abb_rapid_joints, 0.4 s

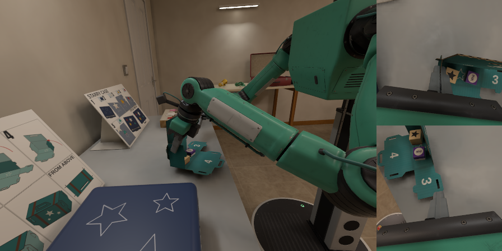R joints 36 23 -48 102 -125 67 -16, 589 11 64, 25 62 -74, 92 -38 0, 0. L joints 36 38 -33 105 -136 89 19, 641 254 101, 40 -14 -91, -31 -95 0, 1. Torso joints 702. Base. Camera 531 742 357, 12 -93 -34, -99 -11 -6
T_ROB_R: MoveAbsJ [36.4,22.8,-48.0,101.7,-125.4,67.4,-16.0], vmax, fine, tool0;
T_ROB_R: g_MoveTo 0.0;
T_ROB_L: MoveAbsJ [35.9,37.5,-32.8,105.3,-135.8,89.0,18.8], vmax, fine, tool0;
T_ROB_L: g_MoveTo 0.6;
Set_torso [701.6];
Set_base [0.0,0.0,0.0];

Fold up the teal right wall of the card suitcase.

T_ROB_R: MoveAbsJ [33.7,21.0,-51.2,102.0,-131.8,66.7,-12.3], vmax, fine, tool0;
T_ROB_L: MoveAbsJ [37.4,37.6,-32.3,105.9,-134.7,90.8,19.2], vmax, fine, tool0;
T_ROB_L: g_MoveTo 0.3;
